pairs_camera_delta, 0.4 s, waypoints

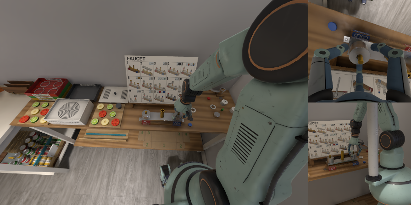R 153 77 678, -6 58 81, -96 -26 11, 62, tips 0 -39 146, 34 19 146, -34 19 146. Base. Camera 689, 0 -57 -82

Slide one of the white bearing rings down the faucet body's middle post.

position x=+0 y=-25 z=-36 thumb thumb_x=+0 thumb_y=+0 thumb_z=+0 index index_x=-1 index_y=+0 index_z=+0 middle middle_x=+0 middle_y=+1 middle_z=+0 | base forward=+0 left=+0 turn_left=+0.0
